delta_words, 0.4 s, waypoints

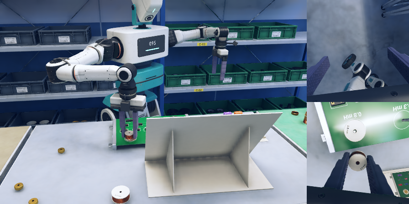R -97 523 883, 0 100 0, 98 0 -21, 37. L 399 465 1504, 0 100 1, 13 1 -99, 128. Base. Camera 1423, 0 40 92, 100 0 0

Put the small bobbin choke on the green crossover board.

R right 93 up 7 away 63 tipaway 0 close 10 L right 0 B500500500
